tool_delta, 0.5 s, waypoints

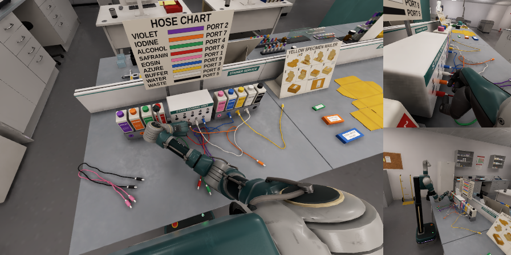R -54 631 431, 2 84 54, 99 -10 12, 12, tips 17 28 106, 17 66 107, 6 43 74, -10 40 66, -21 39 60. Base. Head -15 56. Camera 1512, 0 83 56, 100 0 0

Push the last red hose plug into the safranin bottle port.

R495503486500500500499t500500500i500500500m500500500r500500500l500500500 B500500500
